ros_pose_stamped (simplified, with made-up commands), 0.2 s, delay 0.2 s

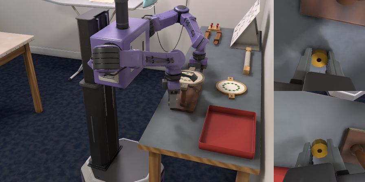R 365 -183 871, 0 0 -100, -40 91 0, 30. L 386 233 795, 0 0 -100, -100 -6 0, 30. Base. Camera 682 -1299 1598, -35 79 -50, 92 39 -2
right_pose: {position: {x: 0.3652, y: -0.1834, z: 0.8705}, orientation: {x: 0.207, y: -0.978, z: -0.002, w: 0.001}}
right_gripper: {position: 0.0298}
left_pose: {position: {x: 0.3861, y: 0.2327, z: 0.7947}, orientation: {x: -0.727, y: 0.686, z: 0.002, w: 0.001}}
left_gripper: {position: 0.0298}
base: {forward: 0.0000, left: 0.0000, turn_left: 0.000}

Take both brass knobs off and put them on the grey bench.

right_pose: {position: {x: 0.3649, y: -0.1833, z: 0.8335}, orientation: {x: 0.024, y: -1.000, z: -0.002, w: 0.001}}
right_gripper: {position: 0.0000}
left_pose: {position: {x: 0.3860, y: 0.2327, z: 0.7950}, orientation: {x: -0.727, y: 0.686, z: 0.002, w: 0.001}}
left_gripper: {position: 0.0000}
